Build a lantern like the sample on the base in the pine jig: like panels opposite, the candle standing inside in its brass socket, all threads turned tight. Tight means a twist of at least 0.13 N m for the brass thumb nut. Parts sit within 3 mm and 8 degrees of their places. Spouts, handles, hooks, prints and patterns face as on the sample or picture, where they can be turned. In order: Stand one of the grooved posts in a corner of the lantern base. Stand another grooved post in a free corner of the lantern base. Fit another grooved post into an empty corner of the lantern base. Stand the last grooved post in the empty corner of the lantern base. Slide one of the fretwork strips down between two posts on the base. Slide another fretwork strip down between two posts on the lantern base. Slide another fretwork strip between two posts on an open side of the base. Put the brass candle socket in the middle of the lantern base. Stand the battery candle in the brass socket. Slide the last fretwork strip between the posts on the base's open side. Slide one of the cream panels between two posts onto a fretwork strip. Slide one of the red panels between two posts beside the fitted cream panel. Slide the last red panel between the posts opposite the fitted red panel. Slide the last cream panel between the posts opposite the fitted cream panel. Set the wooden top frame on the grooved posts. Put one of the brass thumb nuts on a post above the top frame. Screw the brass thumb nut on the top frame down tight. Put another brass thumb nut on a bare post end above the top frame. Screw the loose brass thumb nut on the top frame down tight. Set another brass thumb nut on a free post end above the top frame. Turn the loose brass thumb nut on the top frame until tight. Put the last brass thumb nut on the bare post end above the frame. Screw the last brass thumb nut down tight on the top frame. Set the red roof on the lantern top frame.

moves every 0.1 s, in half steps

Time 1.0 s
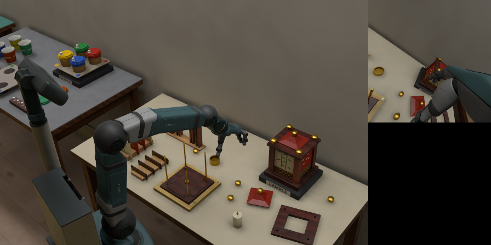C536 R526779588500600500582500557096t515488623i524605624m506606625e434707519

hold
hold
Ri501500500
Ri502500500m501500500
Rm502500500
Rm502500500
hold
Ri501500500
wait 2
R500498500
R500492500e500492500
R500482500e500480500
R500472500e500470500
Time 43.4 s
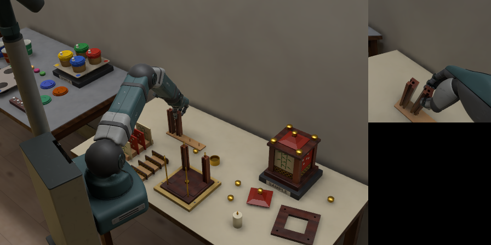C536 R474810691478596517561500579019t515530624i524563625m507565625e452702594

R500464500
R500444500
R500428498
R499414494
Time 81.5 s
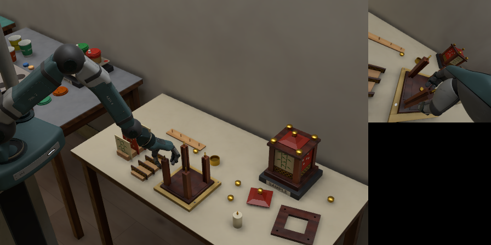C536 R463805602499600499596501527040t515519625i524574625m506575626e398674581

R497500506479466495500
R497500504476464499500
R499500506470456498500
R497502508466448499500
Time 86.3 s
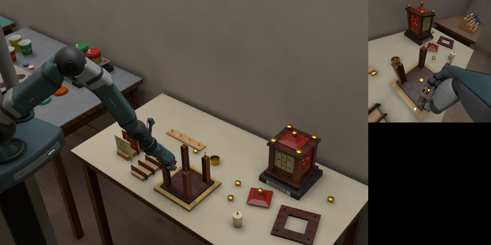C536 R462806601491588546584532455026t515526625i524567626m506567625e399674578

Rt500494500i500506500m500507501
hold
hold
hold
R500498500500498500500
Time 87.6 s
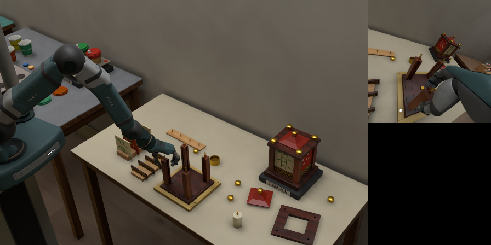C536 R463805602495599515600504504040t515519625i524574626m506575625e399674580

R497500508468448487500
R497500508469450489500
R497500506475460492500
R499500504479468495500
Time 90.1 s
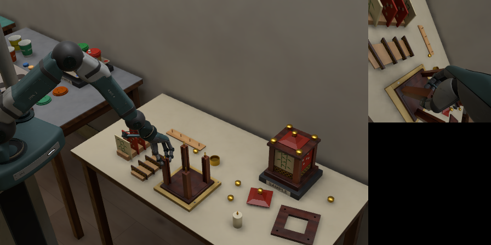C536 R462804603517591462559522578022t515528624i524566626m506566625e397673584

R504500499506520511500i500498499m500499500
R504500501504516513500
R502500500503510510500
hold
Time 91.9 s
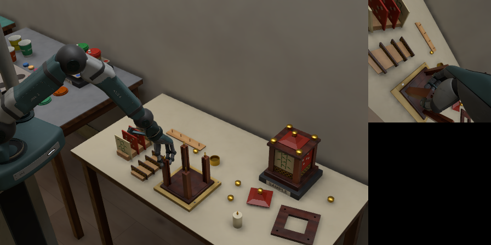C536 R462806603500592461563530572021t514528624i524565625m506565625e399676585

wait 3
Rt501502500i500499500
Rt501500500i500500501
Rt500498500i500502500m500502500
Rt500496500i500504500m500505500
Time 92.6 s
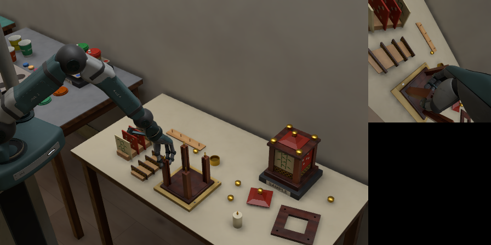C536 R462807603500592461563530572023t514527624i524566626m506565625e399676585

Rt500494499i500506499m500506500
Rt500495500i500505500
Rt501497500m500503500
hold
hold
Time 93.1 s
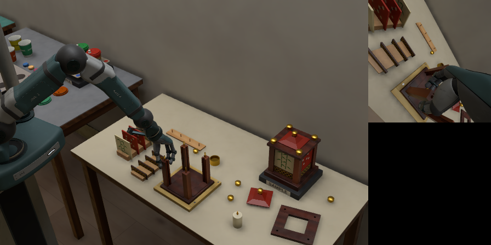C536 R462807603500592461563530572035t515522624i524572625m506572625e399676585

hold
R500478500
R500454500
R500438500
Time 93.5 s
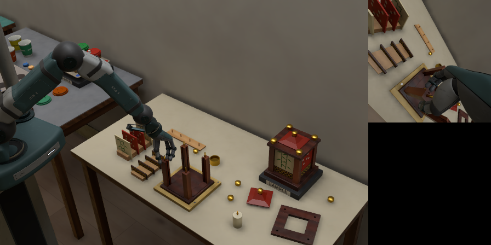C536 R462800603500592461563530572035t515522624i524572625m506572625e397673584

R499438504500500498500
R497464520503500496500
R491496537507502495500t500505500i500496500m500495500
R487524559509502493500m500491500
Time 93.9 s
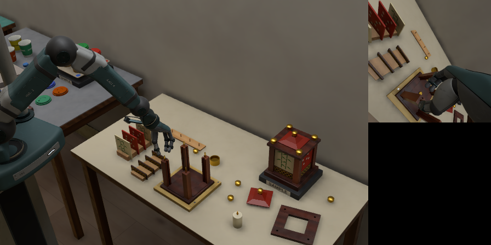C536 R461795609503593464564526572031t515524624i524570625m506570625e393668585

R485540577511502492500t500505500i500496500m500496500
R482548584513502492500t500504500i500496500m500496500
R481548586516502490500t500504500i500496500
R481548586518502490500t500499500i500501500m500501500
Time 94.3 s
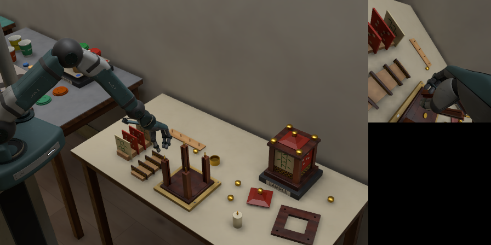C536 R458805626508596474566514574021t515529624i524565625m506564625e394675593

R479550586517502492500t500502500i500499500m500499500
R480552584517502492500i500497500
R483554578517502494500i500498500m500499500
R485560559513500496500t500503500i500499500m500499500
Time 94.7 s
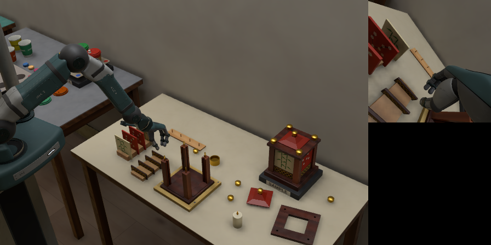C536 R455816643512598485568503574019t516530624i524564625m506564625e396685603

R491564537508500497500t500501500i500499500
R493552517t500502500m500499500
R497534506t499499500
R498516502
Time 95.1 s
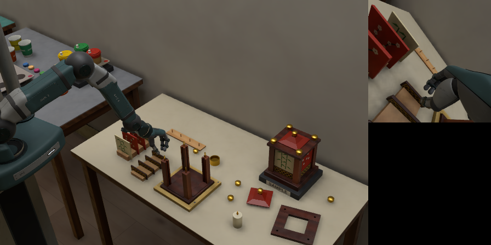C536 R454826647513598488568500574017t515531624i524563625m506563625e398694607

hold
R500500500
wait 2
R500510500
R500520500
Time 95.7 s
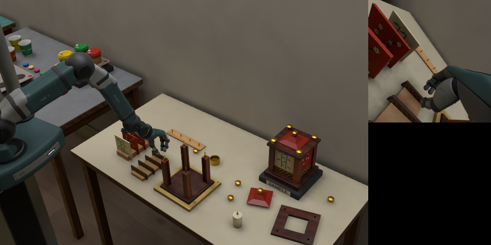C536 R454827647513598488567500574017t515530624i524563625m506563625e398696608

R500528500
R500530500
R498524500
R500516500
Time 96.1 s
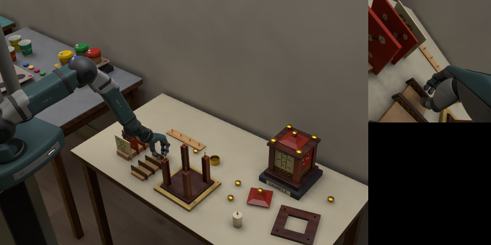C536 R454833647513598488567500574017t515530624i524563625m506563625e399701609

hold
hold
Rt500505500i500495500m500496500
hold
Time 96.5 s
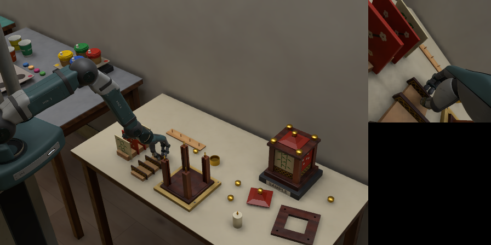C536 R454834647513598488567500574017t515530624i524563625m506563625e400702609

Rt500505500i500495500m500496500
Rt500504500i500495500m500496500
Rt500504500i500495500m500496500
Rt500504500i500495500m500496500
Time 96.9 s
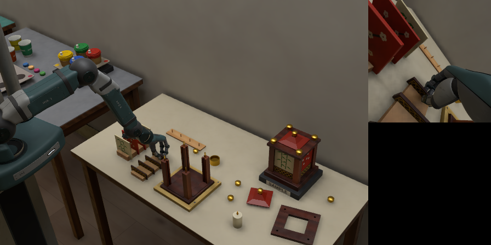C536 R454834647513598488567500574004t515537624i524556626m506557625e400702609

Rt500499500i500497500m500496500
Rt500501499m500501500
Rt501505499i499497499m500500499
Rt501506498i499498499
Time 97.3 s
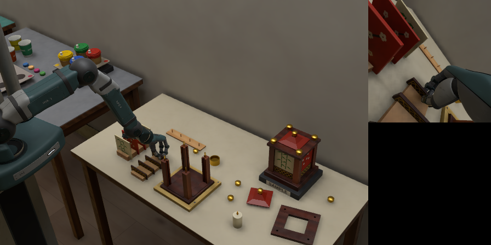C536 R454834647513598488568500574003t515536625i524554626m506556625e400701609

Rm500499500
Rt500504499
hold
hold
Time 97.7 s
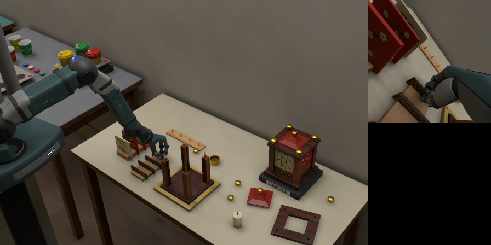C536 R454834647513598488568500574003t515537624i524555626m507556625e400701609

R498482500
R500460500
R509432505
R520416513
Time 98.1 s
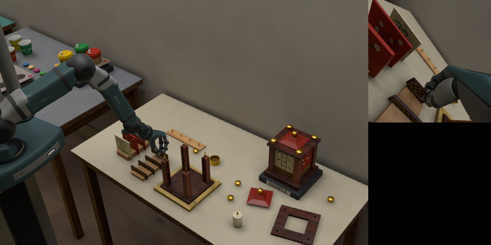C536 R455826647513598488567500574003t515537625i524555626m507556625e398695608

R540416528
R557430541
R570448549
R572466549
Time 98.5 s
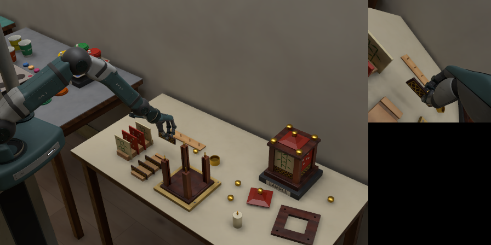C536 R464812654513598488567500574003t515537625i524554626m507556625e396690607

R557478539
R537486526
R516492512
hold
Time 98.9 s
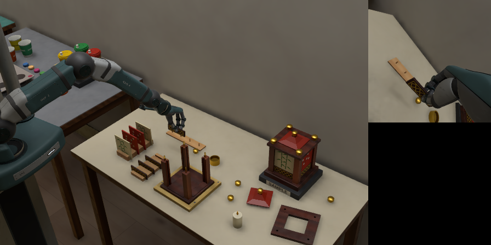C536 R474808661513598487567501574002t515537625i524555626m507556625e398695608

R500500500
hold
B501500499
Rm500498499 B509500495
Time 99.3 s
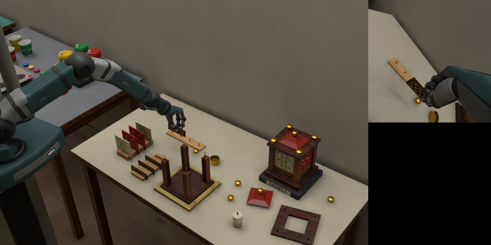C536 R475808661513598488568500574002t515537625i524554626m507556625e398695607

B524500487
B539499479
R507502493 B550499472
B553499471
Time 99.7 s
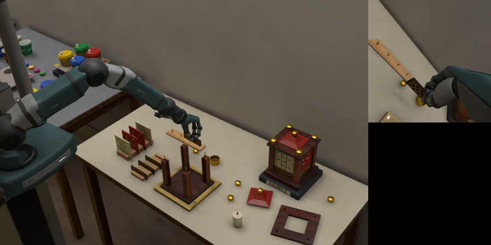C536 R495808640512598487572500569002t515537625i524554626m507555625e412695595

B549499474
B538499479
B523500487
R495498503
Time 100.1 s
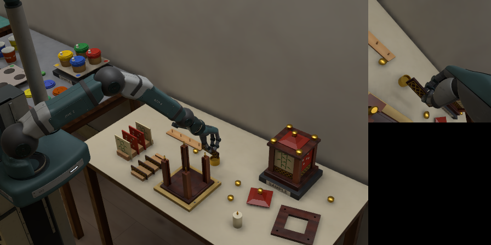C536 R510808622511598486576500565002t515537625i524554626m507555625e427695579

hold
R498498502500500498500
hold
hold
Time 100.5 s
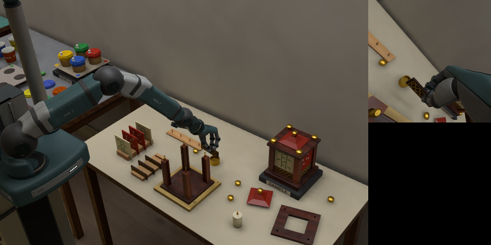C536 R509808623512598487576500565002t515537625i524554626m507555625e426695579

hold
hold
hold
hold
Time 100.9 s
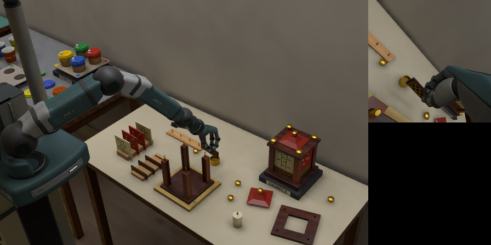C536 R509808623512598487576500565002t515537625i524554626m507555625e426695579

R498478500
R494452497
R486428488498500502500
R475416476495498505500
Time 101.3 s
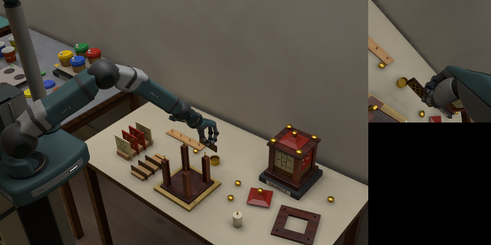C536 R508799622512598486576500565002t515537625i524554626m507555625e424688578

R459424460491496509500
R445444448488496510500
R434466438486496512500
R429482431486494514500
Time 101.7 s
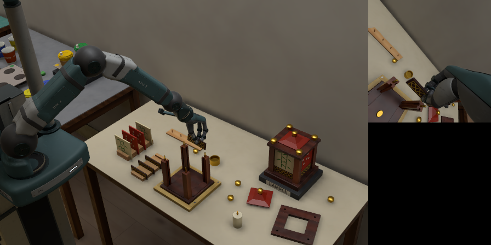C536 R495787610505597478573511567002t515537625i524554626m507555625e416672572

R427490431486494516500
R427496431486496516500
R435504436488496514500
R445516446490496513500
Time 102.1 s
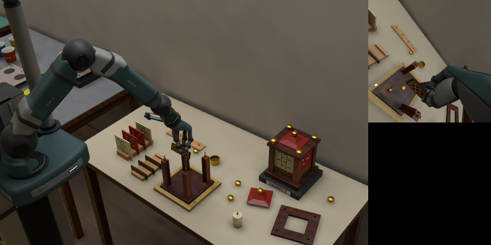C536 R480786597496595470569524568002t515537625i524554626m507555625e411664567

R465532465493498509500
R481544481
R493538491497500504500
R499522496
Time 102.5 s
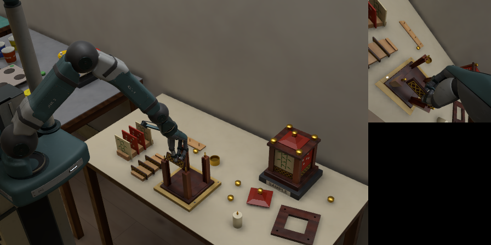C536 R476794593493594467567529568002t515537625i524554626m507555625e413665567

hold
R500502500
hold
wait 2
R500502502500500502500
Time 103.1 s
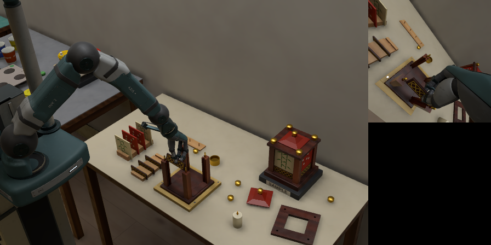C536 R476795593493594467567529568002t515537625i524554626m507555625e413666567

R500504502497500506500
R500506502
hold
R500504500
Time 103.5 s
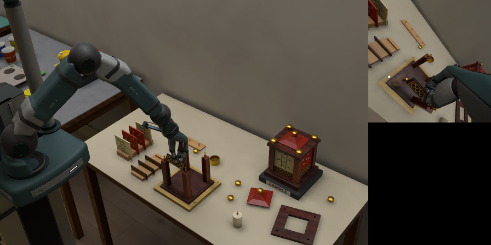C536 R476796593490594466566531568002t515537625i524554626m507555625e414667568

R500504500
R500504498500500498500
R500502498503500496500
R498500498503500492500
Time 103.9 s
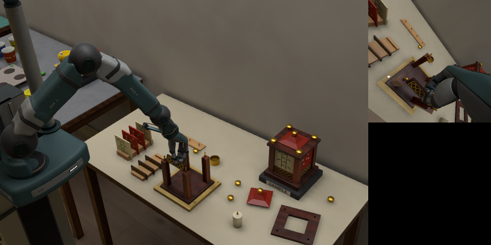C536 R476796593492594467567530568002t515537625i524554626m507555625e414668568

R498500498505500491500
R498502500503500492500
R500502502
R500504502
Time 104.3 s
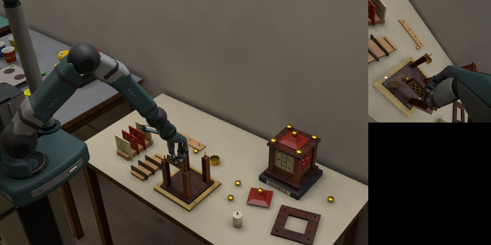C536 R476797593496595469568525569002t515537625i524554626m507555625e414667567

R498506500
hold
R500502500
hold
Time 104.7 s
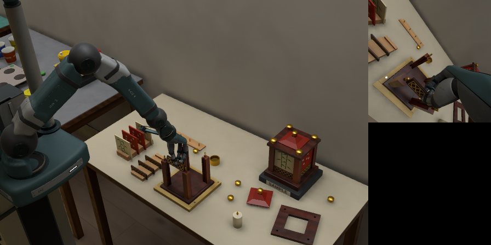C536 R476798593496595469568525569002t515537625i524554626m507555625e414667568

R500500500
hold
hold
R498500498500502500500
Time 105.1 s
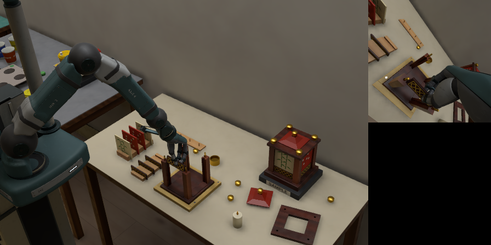C536 R476798593496595469568525569002t515537625i524554626m507555625e414667568

R497502495502504500500
R495504495
R495506495
R497512495500502500500
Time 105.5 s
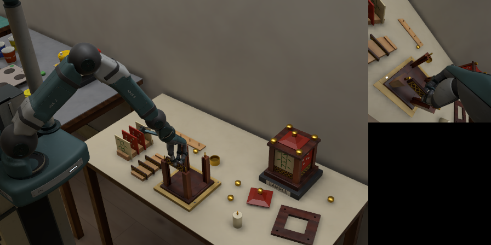C536 R475798592496595469569525568002t515537625i524554626m507555625e414667567

R499520496
R498530498
R498540500
R500558500
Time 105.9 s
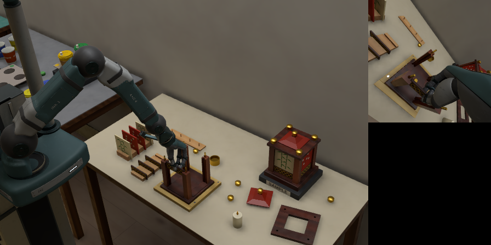C536 R475804592495595470570525567003t515537625i524554626m507555625e417671568

R500572500500500498500
R500580500
R500578500
R498566500
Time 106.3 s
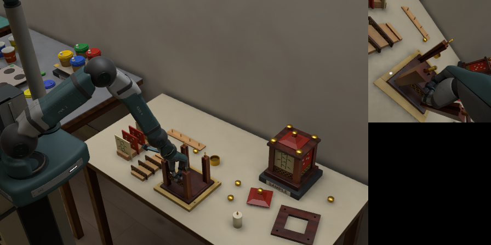C536 R475820592496595470570524567003t515537625i524554626m507555625e424683571

R498550500
R498532500
R500518500
R500508500
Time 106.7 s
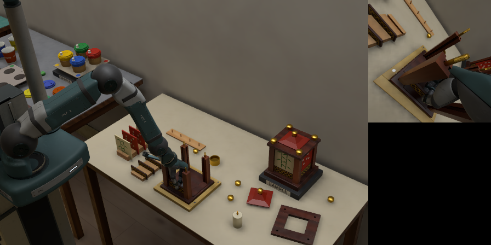C536 R475828592496595470570524567003t515537625i524554626m507555625e427689572

hold
hold
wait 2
Rt501502500i500499500
Rt500499500i500499500m500499500
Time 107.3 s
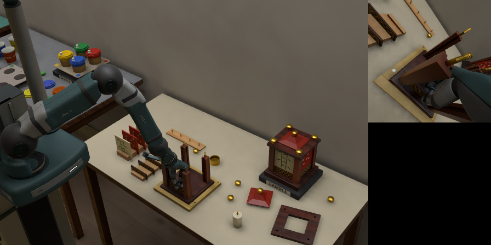C536 R475828592496595470570524567003t515536625i524554626m507555625e427690573

Rt500498500i500502500m500502500
Rt500496500i500505500m500505500
Rt500495499i501511500m500508500
Rt500497500i500507500m500505501
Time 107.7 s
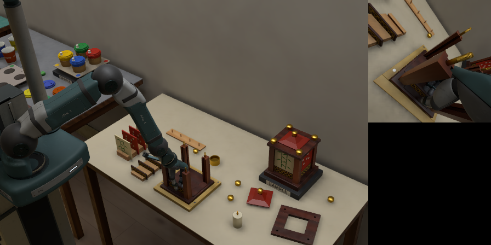C536 R475829592496595470570524567014t514532625i524561626m507561625e427690573

hold
Rt501500500
Ri500499500
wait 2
R500480500
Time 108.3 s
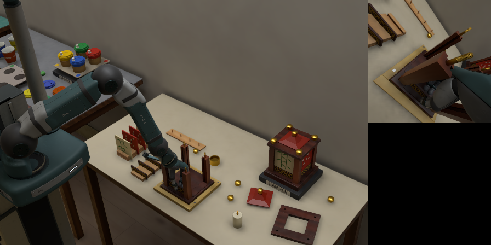C536 R475829592496595470570524567015t515531625i524562626m507562626e427690573

R500458500
R498432500
R494414497
R485408494
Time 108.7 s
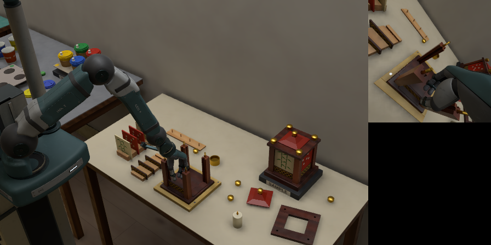C536 R474816592497595470570524567015t515531625i524562626m507562626e422679570

R473412488
R462424482
R455436479
R460456482
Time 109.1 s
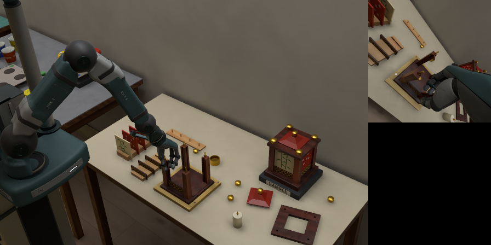C536 R466798588497595470570524567015t515531625i524562626m507562626e412664566

R473474488
R487490494
hold
hold
hold
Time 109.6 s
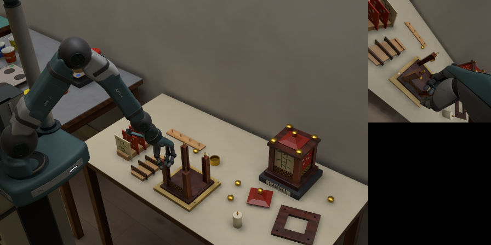C536 R463796587496595470570524567015t515531625i524562626m507562626e408661565

B499500497
B495500488
B490500476
B486500463
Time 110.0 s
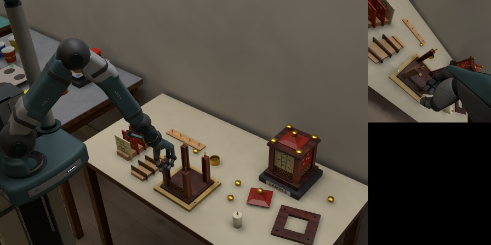C536 R463796583495595470573524563015t515531625i524562626m507562626e407661564

R498498498 B482501453
B477501443
B474501436
B472502431
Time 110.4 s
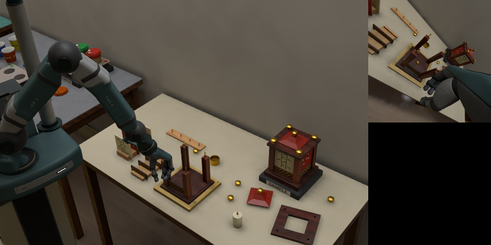C536 R459796568489595471584524549015t515531625i524562626m507562626e402661559

R500500500 B471502425
B470502424
B470502424
B471502426
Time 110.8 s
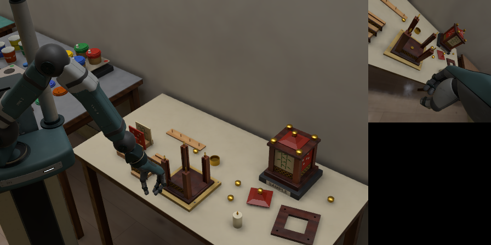C536 R451796551483595475593524529015t515531625i524562626m507562626e393661555

B474502431
B477501439
B480501448
B484501458
